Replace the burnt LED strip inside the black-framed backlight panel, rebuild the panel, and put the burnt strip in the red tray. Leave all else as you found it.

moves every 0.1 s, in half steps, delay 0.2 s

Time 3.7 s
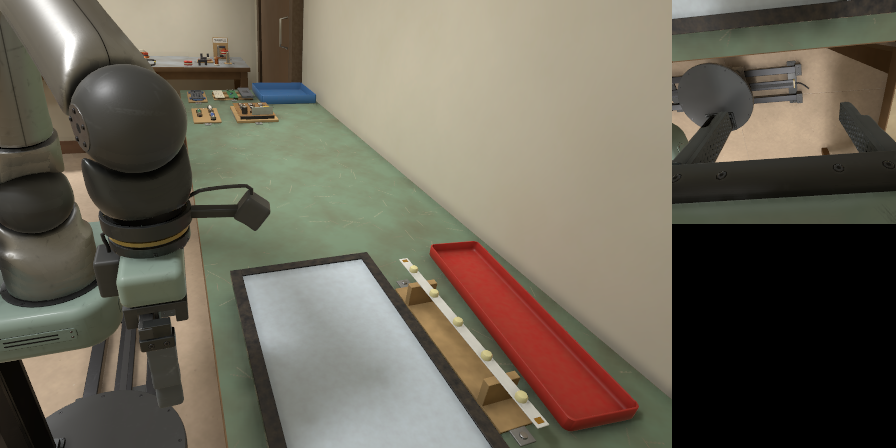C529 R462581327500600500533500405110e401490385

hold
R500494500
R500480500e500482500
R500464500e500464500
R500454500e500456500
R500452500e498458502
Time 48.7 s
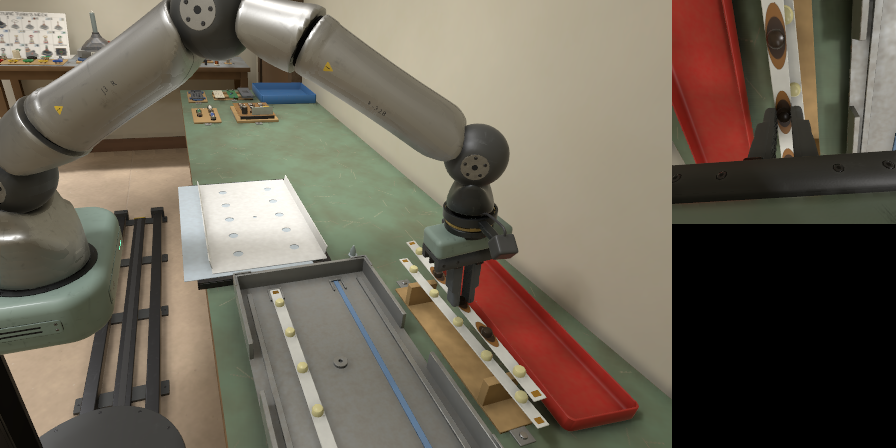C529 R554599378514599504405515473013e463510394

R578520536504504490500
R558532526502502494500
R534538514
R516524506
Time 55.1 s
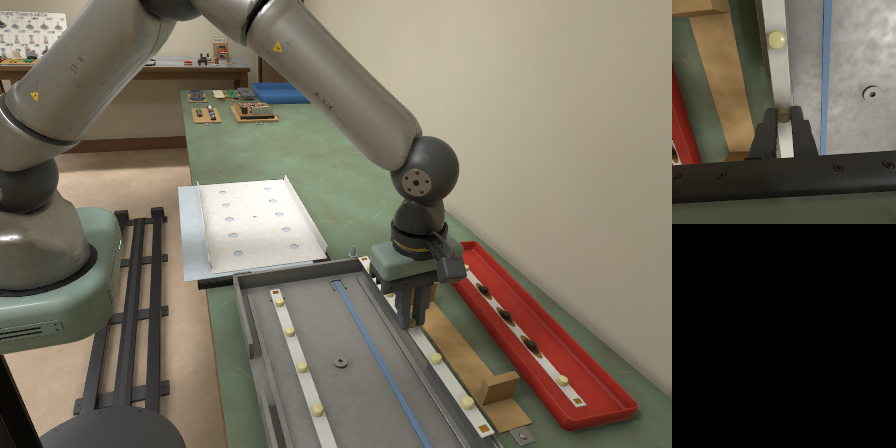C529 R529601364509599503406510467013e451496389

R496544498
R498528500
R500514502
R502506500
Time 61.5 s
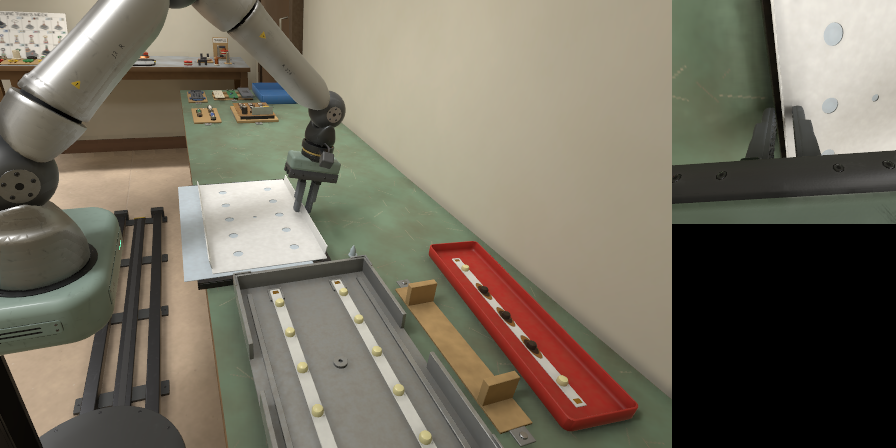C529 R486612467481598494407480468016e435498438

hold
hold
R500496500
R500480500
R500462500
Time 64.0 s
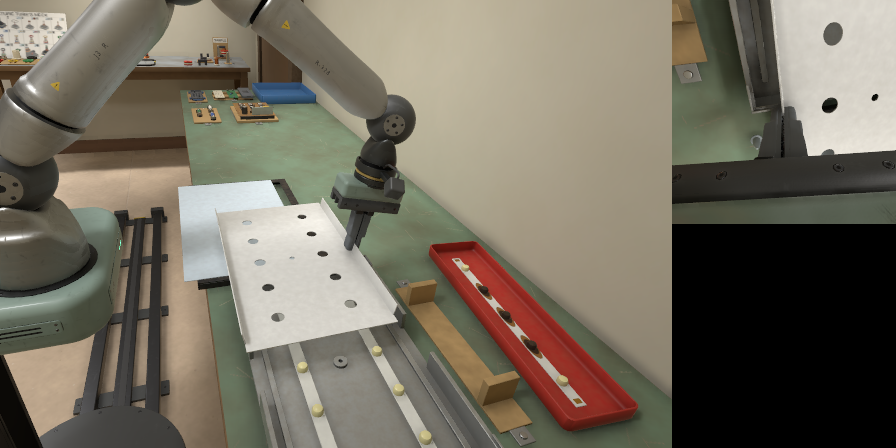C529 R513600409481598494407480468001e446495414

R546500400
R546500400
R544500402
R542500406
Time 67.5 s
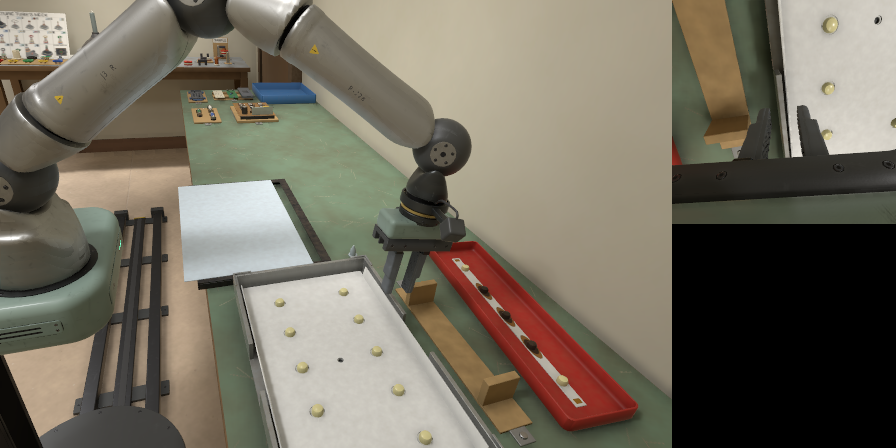C529 R528602387487599495406486468026e457503402

R472502594502500492500
R470500592504500492500
R470500592504500492500
R472502594504500492500
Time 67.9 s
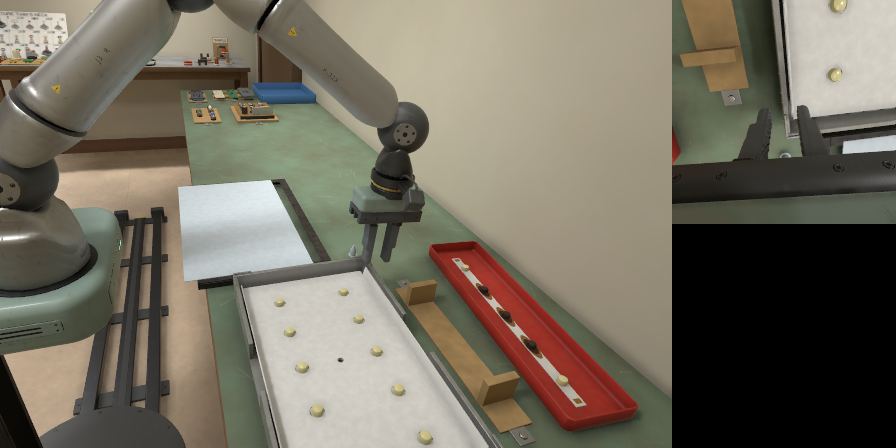C529 R521602408494600497406493468026e449497411

R474504588502500492500
R480516562502500496500
R488528534502500498500
R496524514
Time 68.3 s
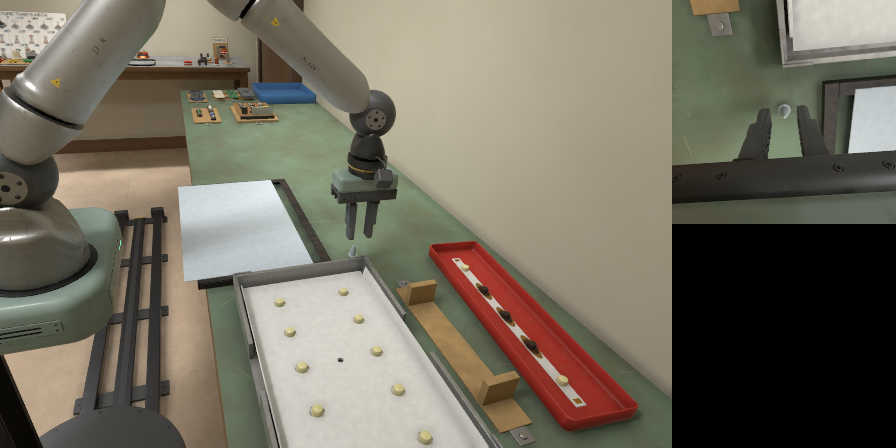C529 R515603427500600499405499468026e442493419

R498510506
R500504502
hold
hold
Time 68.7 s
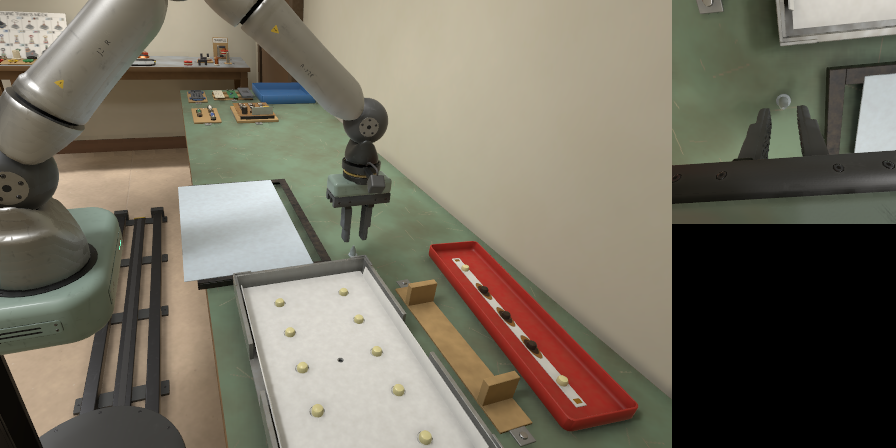C529 R514607430500600500405500468026e442494421

hold
R500516500
R500534500
R500540500
R500534500
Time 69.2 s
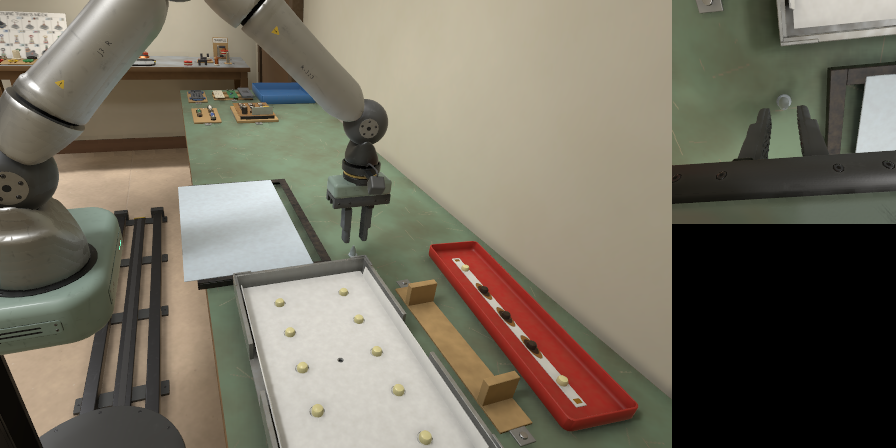C529 R514608430500600500405500468026e443495421

R500520500
hold
hold
R502500500500500500474
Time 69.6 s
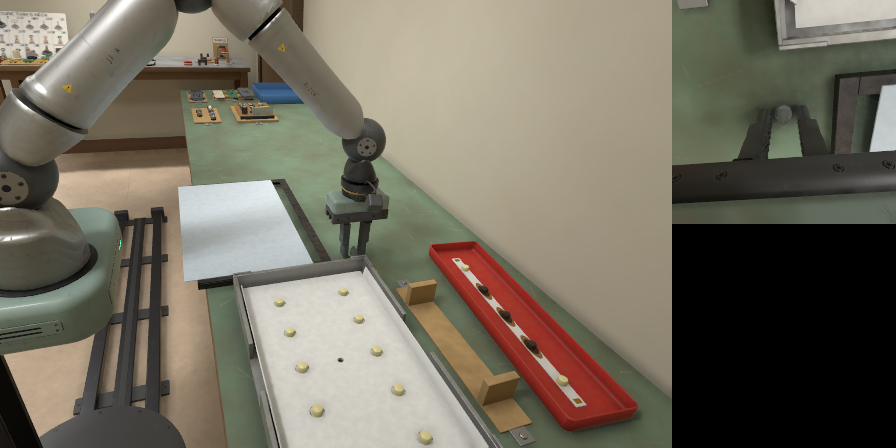C529 R514615430500600500405500468026e446498422

hold
hold
hold
R500498500
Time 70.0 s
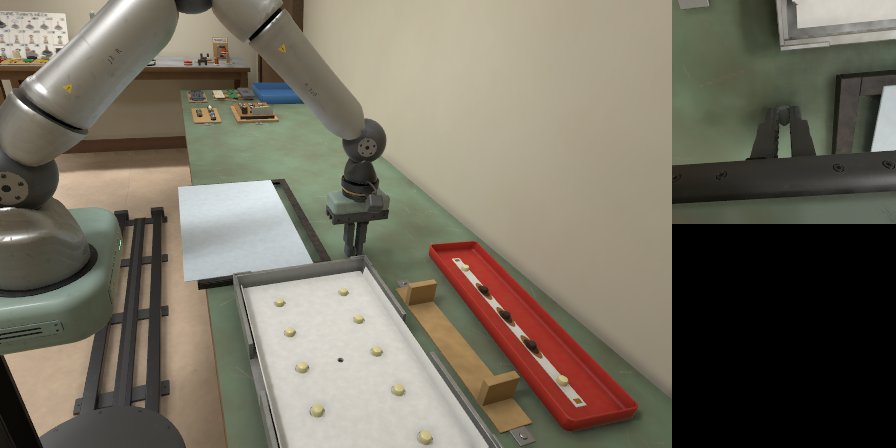C529 R514615430500600500405500468011e446498422

R500486500
R500472500
R500456500
R498446500
R498446500
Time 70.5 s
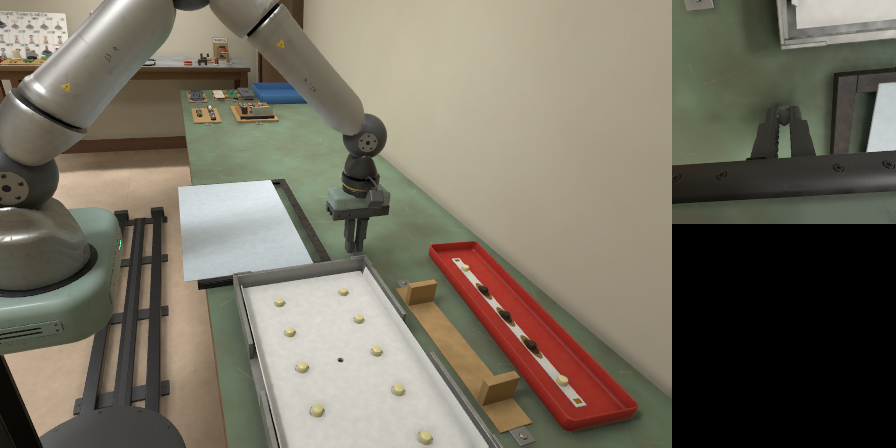C529 R514612430500600500405500468010e445496422

R500456500
R500474500
R500492500
hold
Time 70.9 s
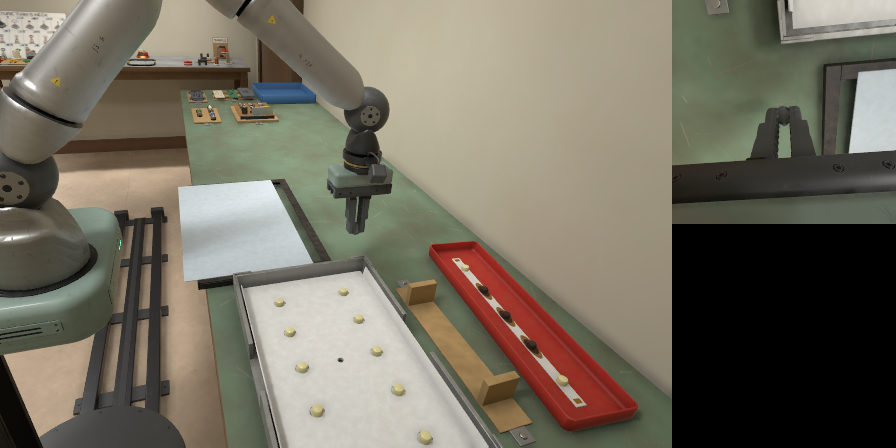C529 R514601430500600500405500468010e440492420

hold
R498500468
R494500432
R490500408
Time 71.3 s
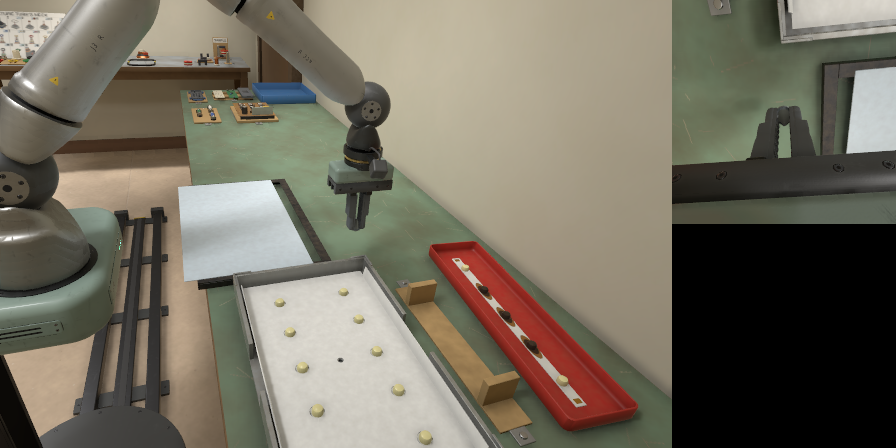C529 R514600430500600500405500467010e440492420

R490502398
R490500392
R488500390
R488500392
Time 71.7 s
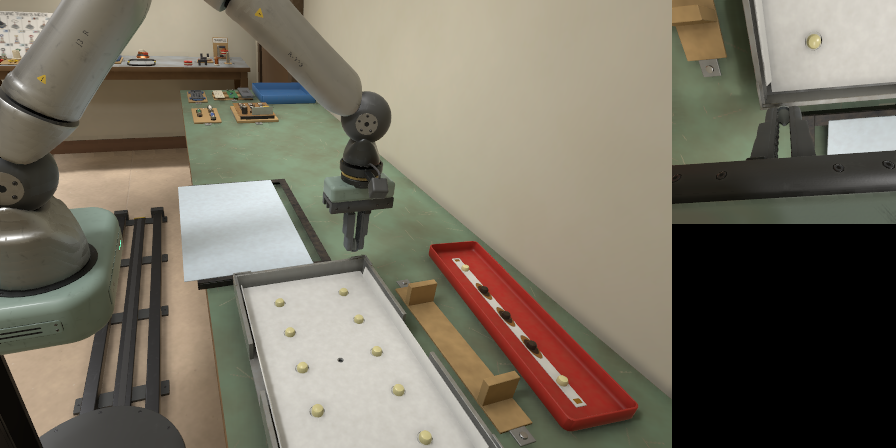C529 R512600409500600500405500468010e439489412

R490500390
R490502390
R490502392
R490500392e506502448
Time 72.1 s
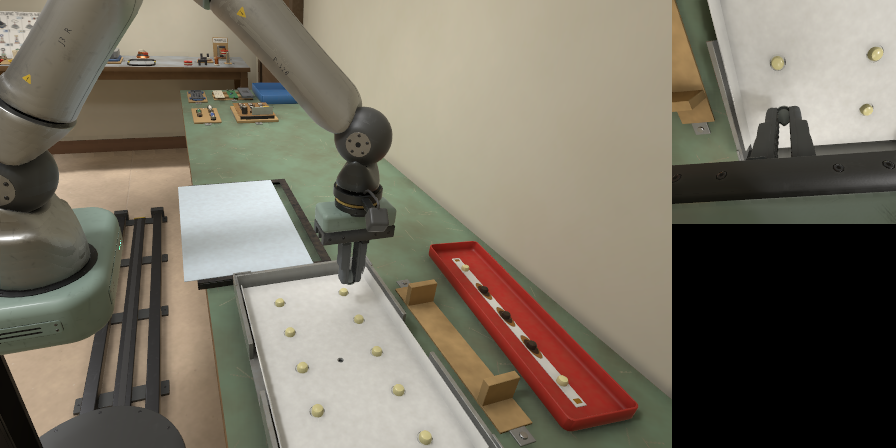C529 R510600384500600500405500468010e439487402

R490502396
R492520420
R496536450
R500536476
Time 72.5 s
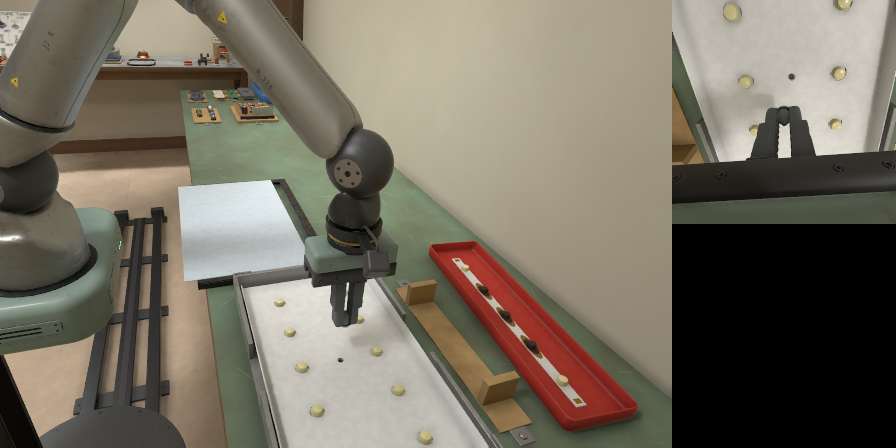C529 R508601361500600500405500468010e441488391

R500528492
R500516500
hold
hold
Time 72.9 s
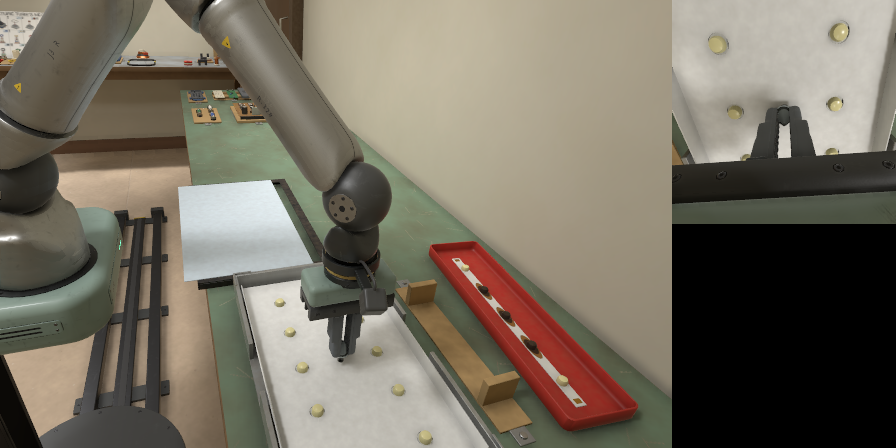C529 R507608357500600500405500468010e445491387

R500506500
R500514500
R500516500
R500516500
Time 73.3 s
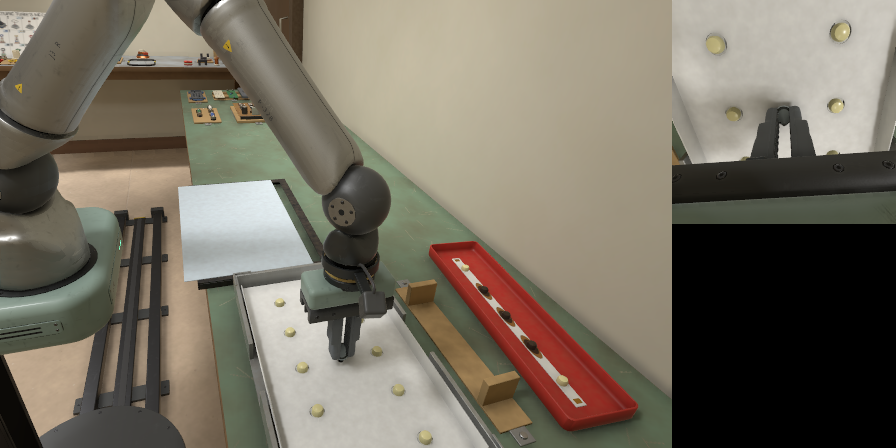C529 R507609357500600500405500468010e446492387

R500522502
R500524502
hold
hold
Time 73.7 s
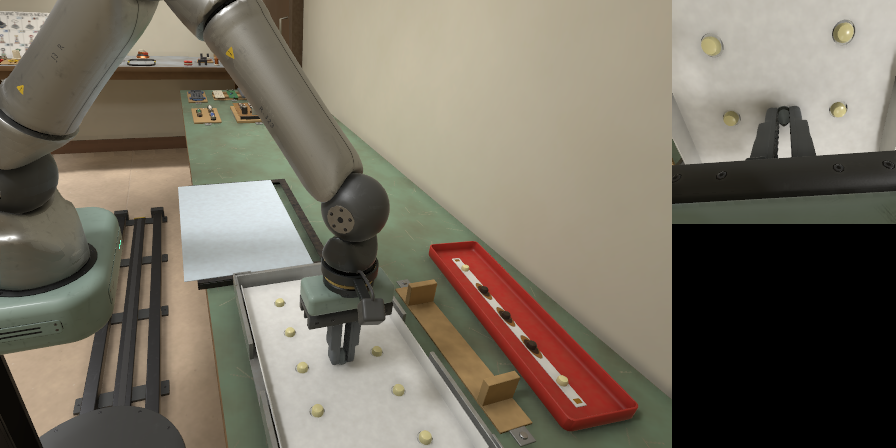C529 R507611357500600500405500468010e447493387

hold
R500508502
R500500502
R500498502
hold
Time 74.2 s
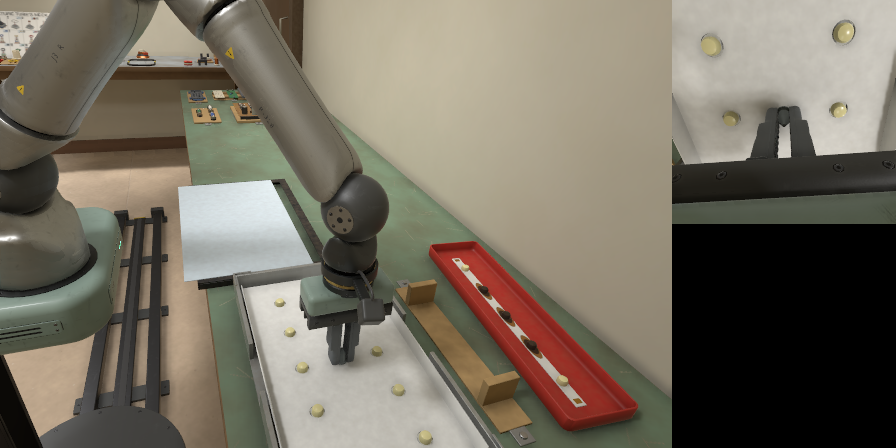C529 R507611357500600500405500468010e447493387

hold
R500498502500500500516
hold
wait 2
R498484498502500498500
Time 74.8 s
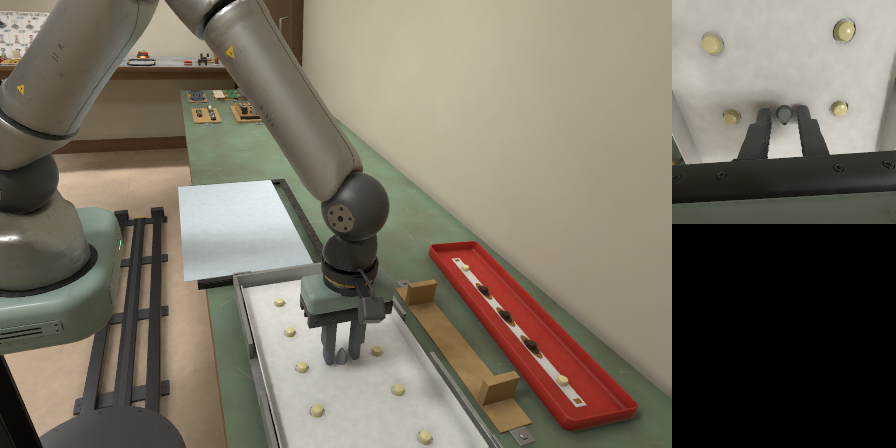C529 R507611357500600500405500468026e447492387

R494458496
R486450494504500488500
R482470494508500474500
R476486492512500466500
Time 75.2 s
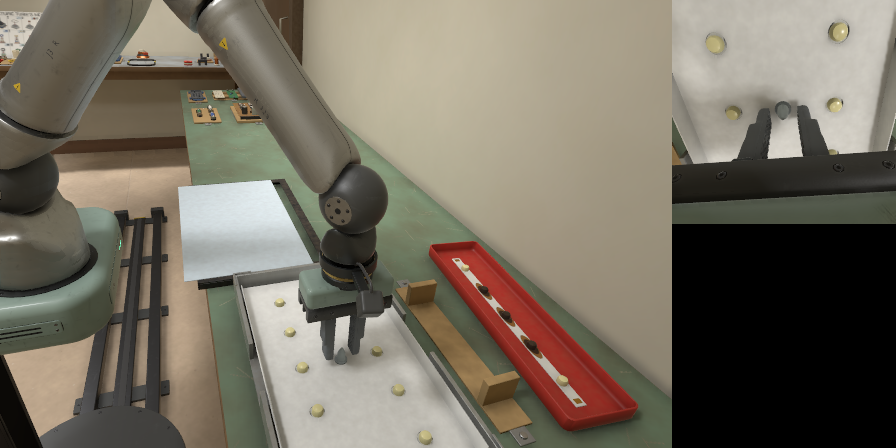C529 R507607356501600501405501468026e444490387

R474494490514500464500
R472494488512500464500
R470494488512500464500
R470492490512498464500
